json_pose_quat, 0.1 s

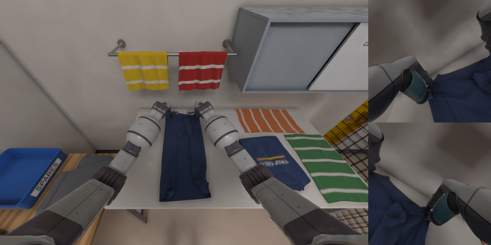R 879 -105 69, 25 0 -97, 97 0 25, 0, tips 21 43 154, 29 63 155, 3 59 154. L 878 123 71, 25 1 -97, -97 -1 -25, 0, tips 21 -42 153, 31 -64 155, 4 -60 154. Base. Head 0 46. Camera 116 0 764, 69 0 -72, 0 -100 0
{"right": {"position": [0.879, -0.105, 0.069], "rotation": [0.090, 0.700, 0.702, 0.091], "gripper": 0.000, "thumb": [0.021, 0.043, 0.154], "index": [0.029, 0.063, 0.155], "middle": [0.003, 0.059, 0.154]}, "left": {"position": [0.878, 0.123, 0.071], "rotation": [0.090, -0.705, 0.698, -0.087], "gripper": 0.000, "thumb": [0.021, -0.042, 0.153], "index": [0.031, -0.064, 0.155], "middle": [0.004, -0.060, 0.154]}, "base": [0.000, 0.000, 0.000], "head": [-0.002, 0.804]}

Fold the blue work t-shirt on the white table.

{"right": {"position": [0.865, -0.105, 0.093], "rotation": [0.124, 0.695, 0.697, 0.123], "thumb": [0.025, 0.078, 0.139], "index": [0.028, 0.042, 0.144], "middle": [0.006, 0.050, 0.149]}, "left": {"position": [0.865, 0.123, 0.096], "rotation": [0.125, -0.700, 0.692, -0.123], "thumb": [0.025, -0.075, 0.140], "index": [0.029, -0.042, 0.144], "middle": [0.007, -0.049, 0.148]}}
